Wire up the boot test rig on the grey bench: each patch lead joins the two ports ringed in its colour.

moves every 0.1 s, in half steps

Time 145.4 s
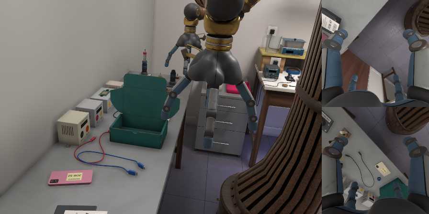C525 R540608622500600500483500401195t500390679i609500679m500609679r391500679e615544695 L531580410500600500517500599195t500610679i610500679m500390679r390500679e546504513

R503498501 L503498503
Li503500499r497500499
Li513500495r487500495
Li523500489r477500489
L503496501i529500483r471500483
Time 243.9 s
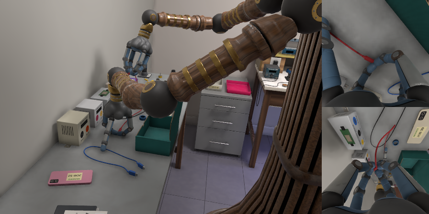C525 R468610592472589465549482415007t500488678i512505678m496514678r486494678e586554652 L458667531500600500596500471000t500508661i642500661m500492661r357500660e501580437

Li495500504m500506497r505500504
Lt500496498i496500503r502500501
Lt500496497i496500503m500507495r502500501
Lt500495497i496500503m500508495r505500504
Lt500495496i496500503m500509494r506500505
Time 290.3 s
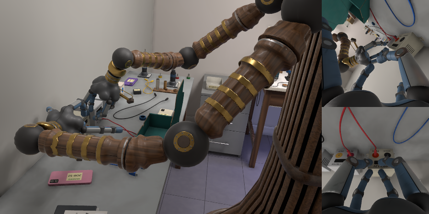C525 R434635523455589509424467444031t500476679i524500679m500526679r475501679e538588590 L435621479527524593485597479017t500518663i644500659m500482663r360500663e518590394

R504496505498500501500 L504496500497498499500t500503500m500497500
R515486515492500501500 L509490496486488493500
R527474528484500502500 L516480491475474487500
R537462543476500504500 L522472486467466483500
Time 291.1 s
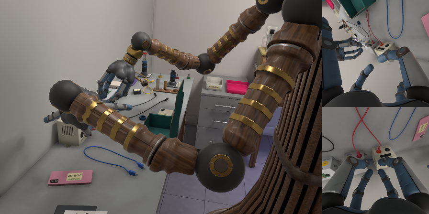C525 R448621537451585480426447457030t500476679i524500679m500525679r475501679e562598603 L440613474497562579524577440023t500521663i644500659m500479663r360500663e535594378

R551450559465498504500e590534519 L519474488463464479500e495496498
R553448560463498505500e589532511 L516478491469470483500
R545458551468500502500e569524504 L510486498481482491500
R532470534477500501500 L504494500
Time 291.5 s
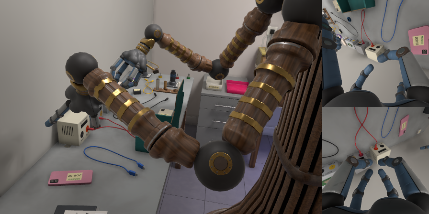C525 R458611548448576461429436472030t500476679i524500679m500525679r475501679e581606605 L443610472490576564543561434023t500521663i644500659m500479663r360500663e534592377

R518486516487498501500
R507494506
hold
hold
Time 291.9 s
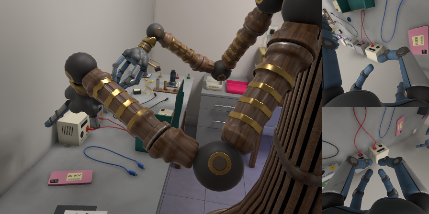C525 R459610549448574458429435473030t500476679i524500679m500525679r475501679e584607605 L442610471491576564543561434023t500521663i644500659m500479663r360500663e534592377

hold
hold
B500496500
B500489500
B499480500
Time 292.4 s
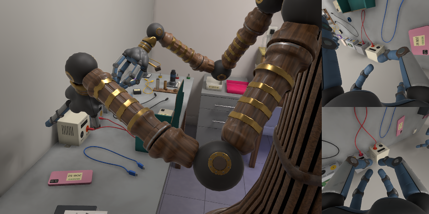C525 R459610551448574458429435473030t500476679i524500679m500525679r475501679e584607607 L443610473491576565543562434023t500521663i644500659m500479663r360500663e534592379

B499472500
R506500508 B499464500
B499457500
B498451500
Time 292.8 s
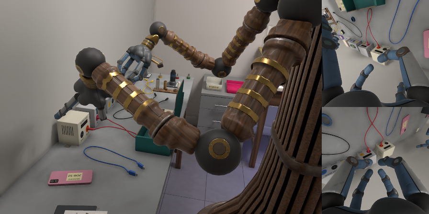C525 R462610567448574458429435473030t500476679i524500679m500525679r475501679e588607622 L446610489491576564543562434023t500521663i644500659m500479663r360500663e537592394

B498446500
B498441500
B498437500
B498434500
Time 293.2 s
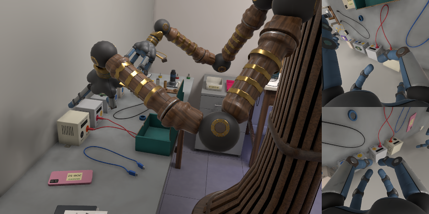C525 R468610591448574458429435473030t500476679i524500679m500525679r475501679e593607647 L451610513491576564543562434023t500521663i644500659m500479663r360500663e543592419

B498432500
B498431499
B498431499
B498432500
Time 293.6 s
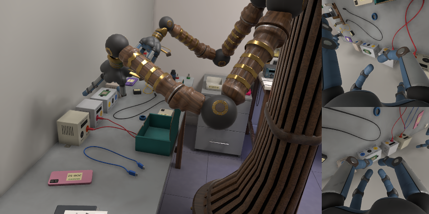C525 R474610622448574458429435473030t500476679i524500679m500525679r475501679e599607677 L457610544491576564543561434023t500521663i644500659m500479663r360500663e549592449

B498434500
B498437500
B498440500
B498444500
